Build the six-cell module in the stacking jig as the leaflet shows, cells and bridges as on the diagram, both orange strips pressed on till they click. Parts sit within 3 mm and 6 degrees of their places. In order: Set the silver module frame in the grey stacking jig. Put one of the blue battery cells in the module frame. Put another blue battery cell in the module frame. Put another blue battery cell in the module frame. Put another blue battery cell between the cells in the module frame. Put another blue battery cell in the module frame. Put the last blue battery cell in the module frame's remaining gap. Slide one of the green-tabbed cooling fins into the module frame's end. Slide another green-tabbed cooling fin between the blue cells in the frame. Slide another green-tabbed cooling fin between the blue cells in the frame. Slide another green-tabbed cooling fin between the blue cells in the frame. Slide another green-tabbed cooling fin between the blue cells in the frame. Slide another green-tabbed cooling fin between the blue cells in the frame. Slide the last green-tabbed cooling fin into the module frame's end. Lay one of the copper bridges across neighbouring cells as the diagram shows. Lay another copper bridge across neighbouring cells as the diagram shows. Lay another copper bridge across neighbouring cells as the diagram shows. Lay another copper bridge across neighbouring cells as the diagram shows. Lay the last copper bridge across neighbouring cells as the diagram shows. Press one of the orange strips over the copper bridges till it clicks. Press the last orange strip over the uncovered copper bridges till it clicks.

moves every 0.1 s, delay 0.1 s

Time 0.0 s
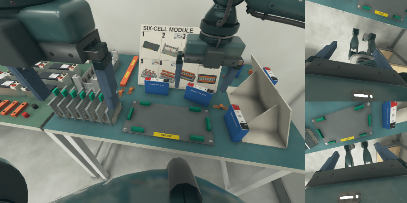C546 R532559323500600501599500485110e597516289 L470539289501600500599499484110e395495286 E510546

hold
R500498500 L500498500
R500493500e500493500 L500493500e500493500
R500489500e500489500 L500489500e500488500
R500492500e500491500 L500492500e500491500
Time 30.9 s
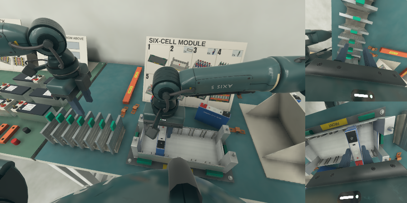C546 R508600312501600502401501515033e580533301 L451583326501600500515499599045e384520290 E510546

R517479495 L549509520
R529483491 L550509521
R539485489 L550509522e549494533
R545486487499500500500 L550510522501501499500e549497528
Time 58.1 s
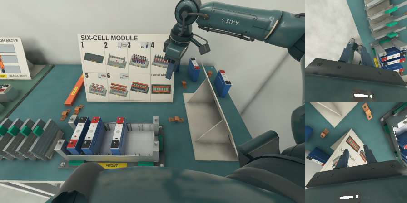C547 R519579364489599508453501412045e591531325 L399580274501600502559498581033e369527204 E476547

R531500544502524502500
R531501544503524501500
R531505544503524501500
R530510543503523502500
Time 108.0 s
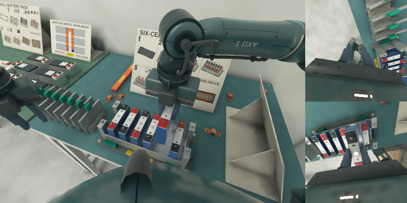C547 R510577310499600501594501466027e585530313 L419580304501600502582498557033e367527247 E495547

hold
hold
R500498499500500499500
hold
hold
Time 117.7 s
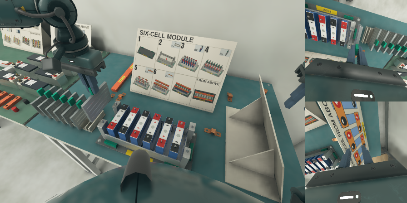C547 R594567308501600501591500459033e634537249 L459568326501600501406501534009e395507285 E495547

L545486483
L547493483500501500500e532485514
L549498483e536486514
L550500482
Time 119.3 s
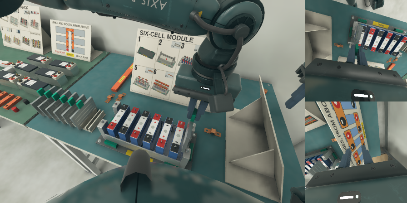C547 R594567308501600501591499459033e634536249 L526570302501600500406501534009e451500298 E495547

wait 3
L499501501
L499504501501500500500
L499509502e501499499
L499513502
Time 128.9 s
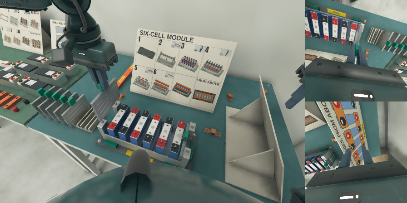C547 R594567308501600500591499459033e634536249 L467564324501600501406500534009e401498284 E495547

L550500482e536490514
L550500482e538491512
L550502482e540493511
L549504482e541495510
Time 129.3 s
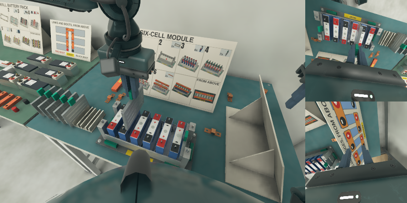C547 R594567308501600500591499459033e634536249 L489565315501600501406500535009e417494290 E495547

L548507483e542498509
L545509484e541501507
L537508487e534502504
L527505490e525502502
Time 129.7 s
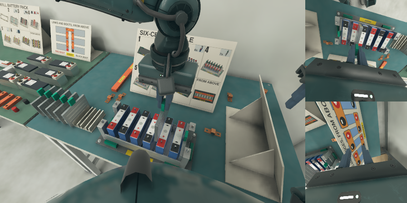C547 R594567308501600500591499459033e633536249 L511569307500600501406500535009e440493294 E495547

L515503494e514501501
L506501498e506500501
Le501500500
L500500500
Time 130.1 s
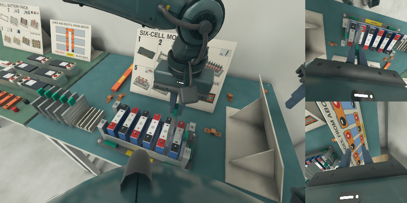C547 R594567308501600501591499459033e634537249 L516570306501600501406501534009e444493294 E495547

hold
hold
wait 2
L500502500
L500504500
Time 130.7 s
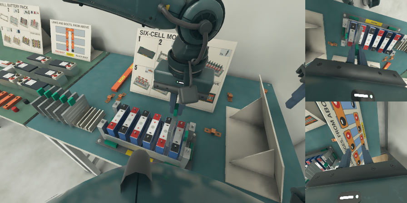C547 R594567308501600501591499459033e634537249 L516570306501600501406501534009e444493295 E495547

L500509500
L499513500
L499514500500500499500
L500514500
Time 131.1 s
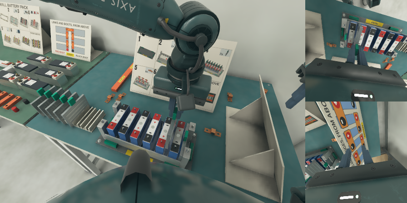C547 R594567308501600501591499459033e634536249 L515575306501600501406501535009e444495296 E495547

L500515500
L500516500
L500517500
L500519500
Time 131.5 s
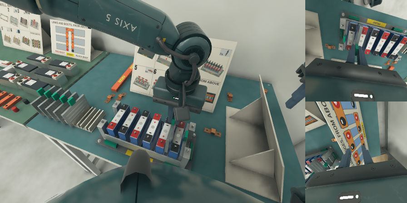C547 R594567308501600501591499459033e634536249 L515583306502600501406501534009e445498298 E495547

L500519500
L500518500
L500517500
L500517500
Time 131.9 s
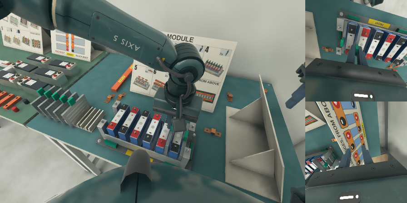C547 R594567308501600501591499459033e634536249 L515591306502600501406501534009e447502300 E495547

L500515500
L500513500
L500509500
L500506500
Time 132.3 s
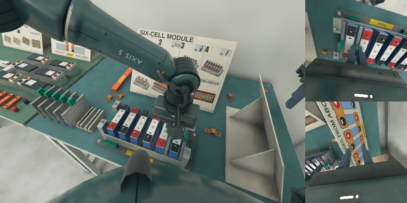C547 R594567308501600501591499459033e634536249 L515597306502600501406502534009e449505301 E495547

hold
L500501500
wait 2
L500501500500500500510
hold
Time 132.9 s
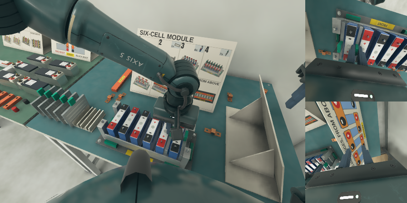C547 R594567308501600501591499459033e634537249 L516597306502600501406501534009e449505301 E495547

hold
hold
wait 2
L500497500
L499493500
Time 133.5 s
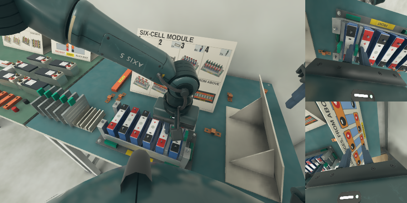C547 R594567308501600501591499459033e634536249 L516598306502600501406501534019e449505301 E495547

L496487501
L492483503
L481484507
L468487511500499501508e470489495
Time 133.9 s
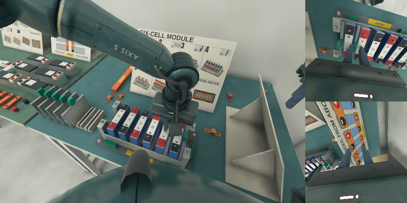C547 R594567308501600501591500459033e634536249 L513592307502600501406502535019e443502300 E495547

L457493515e462492494
L451497517
L449499518
L450500518
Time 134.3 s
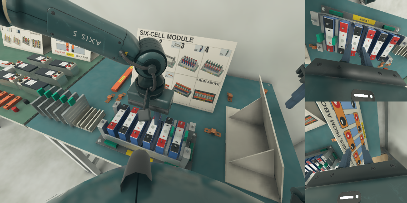C547 R594567308501600501591500459033e634536249 L493589314502600501406501534027e425500296 E495547

L449500518
L449500518
L450500518
L449500518e466506483
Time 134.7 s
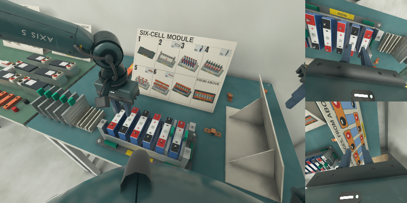C547 R594567308501600501591500459033e634537249 L474588321502600501406501534027e410502292 E495547

L449500518
L450500518e467517484
L449500518e469520484
L449501518e475517485
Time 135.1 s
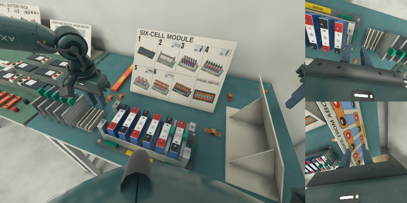C547 R594567308501600501591500459033e634537249 L451588329502600502406501534027e395507284 E495547

L450500518e477518485
L453500517e482516488
L460500514
L471500510
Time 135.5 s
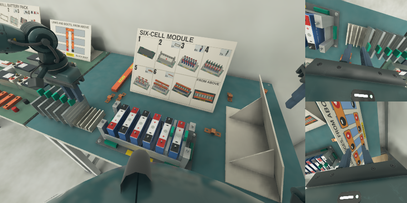C547 R594567308501600501591500459033e634537249 L429588337502600502406501534027e385515278 E495547

L484500506
L494500503
hold
hold
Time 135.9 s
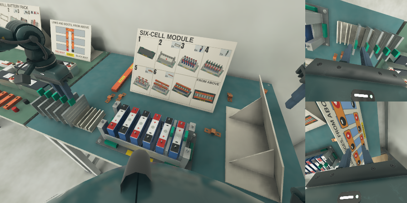C547 R594567308501600501591499459033e634537249 L420588341502600502406501534027e383517276 E495547

hold
L501502500
L501505501
L500510501
L500515501500501500500
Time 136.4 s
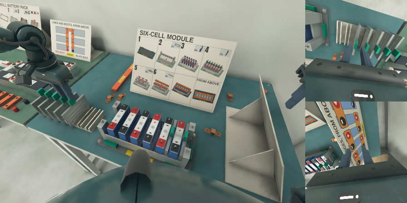C547 R594567308501600501591499459033e634537249 L421590341502600502406501534027e383518277 E495547

L500517501
L500516500
L500512500
L500508500
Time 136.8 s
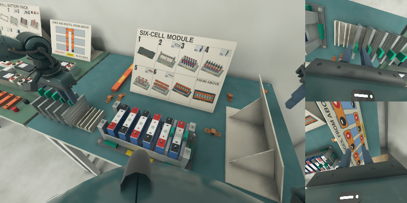C547 R594567308501600501591499459033e634537249 L421597341502600502406501535027e383520278 E495547

L500504500
hold
hold
L500500500499500500473
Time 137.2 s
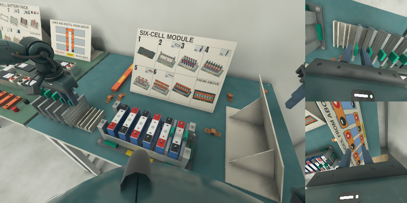C547 R594567308501600501591499459033e634537249 L421598341502600502406501535027e383521278 E495547

hold
hold
hold
hold
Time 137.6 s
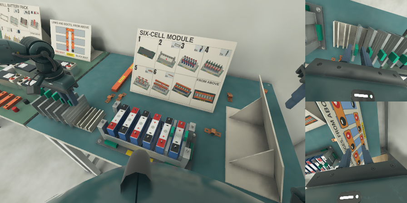C547 R594567308501600501591499459033e634537249 L421598341502600501406501535026e383521279 E495547

hold
hold
hold
hold
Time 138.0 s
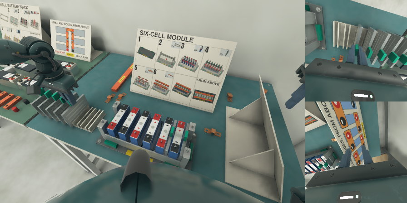C547 R594567308501600501591499459033e634537249 L421598341502600501406501535009e383521279 E495547

hold
L500497500
L500493500
L500486500
L501480500
L503475499
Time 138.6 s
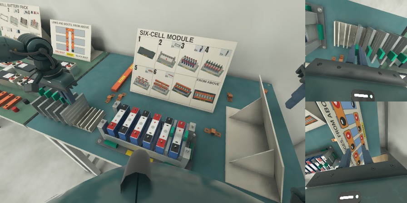C547 R594567308501600501591499459033e634536249 L421594341502600501406501535009e383519277 E495547

L507472497
L516469494e504483497
L524466492
L530464490
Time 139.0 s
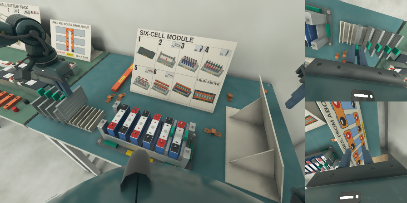C547 R594567308501600501591499459033e634536249 L426581339502600501406501535009e385512276 E495547

L535465488500500500500
L538470486
L541476485
L545485484e520483509
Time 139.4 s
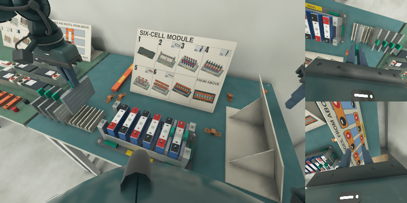C547 R594567308501600501591499459033e634536249 L442567333501600501406501535009e390505278 E495547

L547493484e523484511
L548497483
L549499482
L550500483
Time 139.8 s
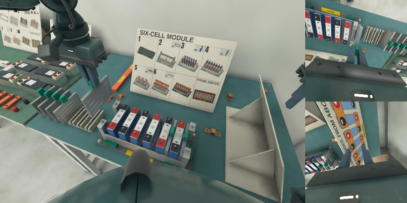C547 R594567308501600500591499459033e634536249 L460564326501600501406501535009e399500283 E495547

L550500483
L549502483e536489513
L548505483500499500500
L548507483
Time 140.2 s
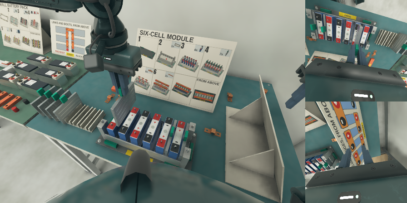C547 R594567308501600501591499459033e634536249 L482565319501600500406501535009e413496289 E495547

L546509484
L537508487
L527505490
L515503494
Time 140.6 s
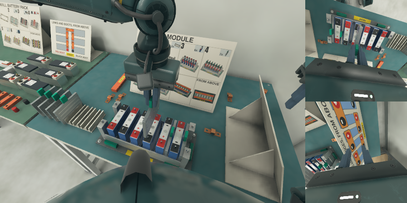C547 R594567308501600500591499459033e634536249 L503569311500600500406500534009e433495295 E495547

L505501498
hold
hold
hold
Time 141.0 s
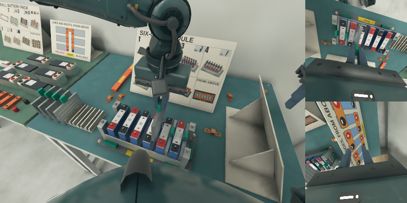C547 R594567308501600501591499459033e634537249 L505570310501600500406501534009e434495295 E495547

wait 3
L500502500
L500504500
L500509499500501499500
L500513499
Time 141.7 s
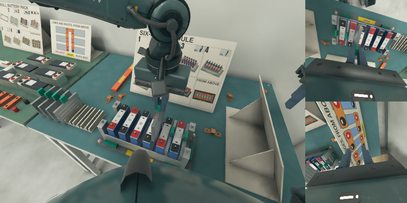C547 R594567308501600501591499459033e634537249 L505571310501600500406501534009e434496296 E495547

L500514500
L500514500
L500515500
L500516500
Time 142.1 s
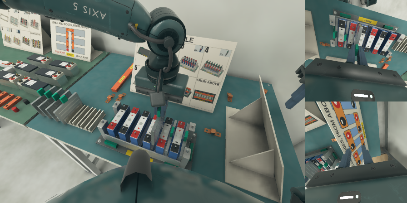C547 R594567308501600501591499459033e634537249 L505578310502600500406501535009e435498297 E495547

L500517500
L500518500
L500518500e506504502
L500518500e506504502
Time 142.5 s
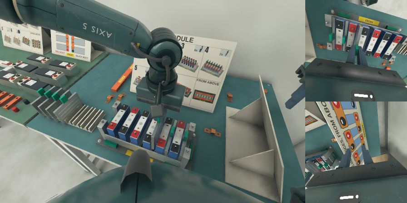C547 R594567308501600501591499459033e634537249 L505585310502600500406502534009e436501299 E495547

L500518500
L500517500
L500515500
L500512500
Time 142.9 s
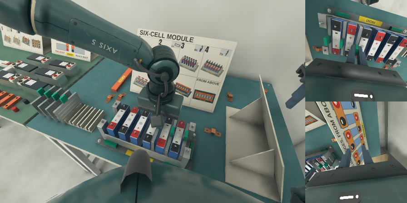C547 R594567308501600501591499459033e634536249 L505593310502600500406501534009e438503300 E495547

L500509500
L500506500
L500503500
hold
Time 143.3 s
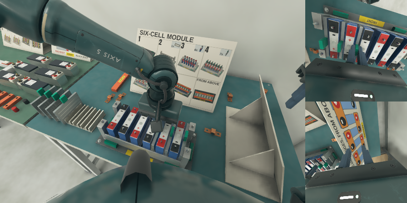C547 R594567308501600501591499459033e634536249 L505598310502600500406502534009e439506302 E495547

hold
L500501500501500500510
hold
hold
hold
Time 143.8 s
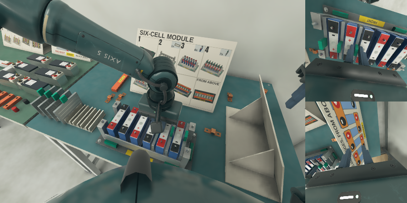C547 R594567308501600501591499459033e634536249 L505598310502600501406501534019e440506302 E495547

hold
hold
L500496500
L499492500
L497487501
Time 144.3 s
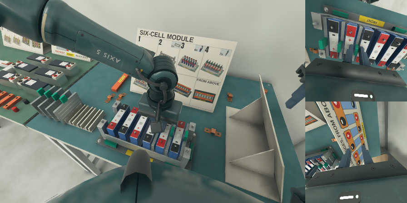C547 R594567308501600501591499459033e634536249 L505596310502600501406501534019e439505301 E495547

L492483503
L480484507
L469487511499500500508
L458491515
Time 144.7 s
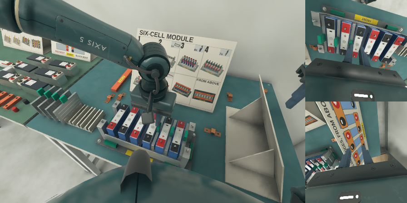C547 R594567308501600501591500459033e634536249 L497589313502600501406502534022e429502299 E495547

L452497517
L450500517
L449500518
L449500518e464504484
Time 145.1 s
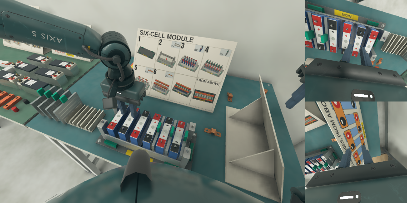C547 R594567308501600501591500459033e634536249 L478588320502600501406502535027e415503295 E495547

L449501518
L450500518
L450500518
L450501518
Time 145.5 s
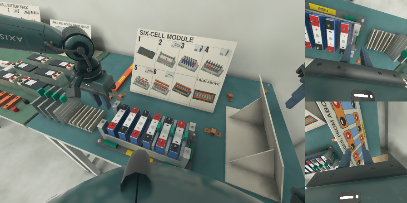C547 R594567308501600501591500459033e634536249 L453588329502600501406502535027e396507285 E495547

L450501518e473517484
L449500518e476517485
L449500518
L450500518
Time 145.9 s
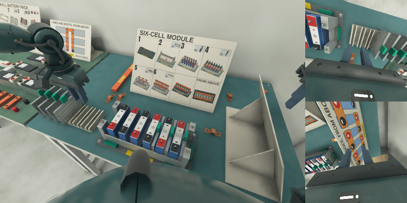C547 R594567308501600501591500459033e634537249 L430588337502600501406502535027e386514278 E495547

L453501517
L461500514
L471500510e494511497
L484500506e496510499
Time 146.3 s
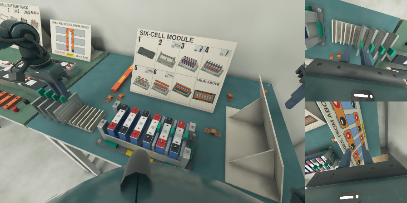C547 R594567308501600501591499459033e634537249 L413588344502600501406502535027e382519275 E495547

L494500503500499501500
hold
hold
hold
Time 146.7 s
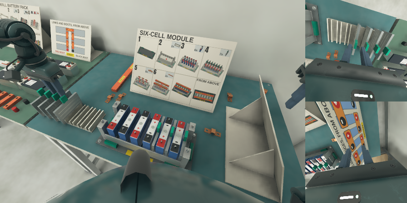C547 R594567308501600501591499459033e634537249 L411588344502600501406501534027e381520276 E495547

hold
L500502500
L500505500
L501510500
L501514500501501500500
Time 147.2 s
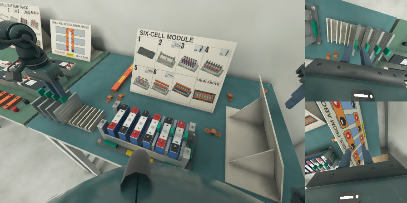C547 R594567308501600501591499459033e634537249 L411591344502600501406501534027e382520276 E495547

L501517500
L500516500
L500512500
L500508500
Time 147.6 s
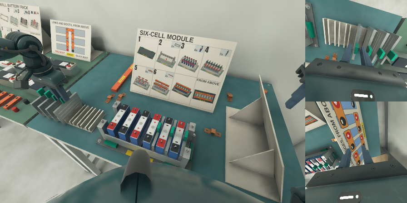C547 R594567308501600501591499459033e634536249 L412597344502600502406501535027e381523277 E495547

L500504500
hold
hold
L500500500500500500473
hold
